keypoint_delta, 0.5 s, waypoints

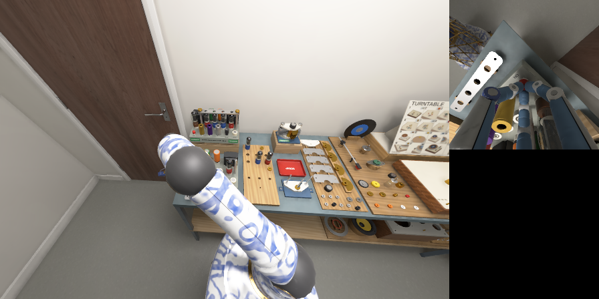R -204 665 413, 0 100 1, -17 -1 99, 4, tips 0 -10 147, 9 5 147, -9 5 147. Base. Head 3 48. Camera 1613, 0 74 67, 100 0 0

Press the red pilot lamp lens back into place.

R500488499499500504500500495t500499501i497499498m505497498 B500500500
